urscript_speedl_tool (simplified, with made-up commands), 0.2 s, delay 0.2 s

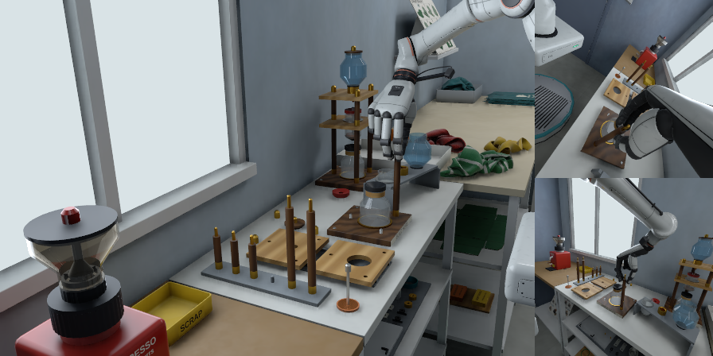R 344 382 1348, 0 100 1, -58 1 -81, 22, tips 21 45 176, 34 88 178, 9 88 178, -14 57 94, -30 55 85. Base. Camera 593, -1 31 95, 100 5 0

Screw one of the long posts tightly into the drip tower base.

speedl(in_tool([-0.002, -0.001, 0.000, 0.00, 0.00, -0.02]), a=5)
rq_move(232)
set_thumb([0.000, 0.022, 0.003])
set_index([0.000, -0.024, 0.000])
set_middle([0.000, -0.022, 0.000])
set_ring([0.000, 0.000, 0.000])
set_little([0.000, 0.000, 0.000])
set_base([0.000, 0.000, 0.00])
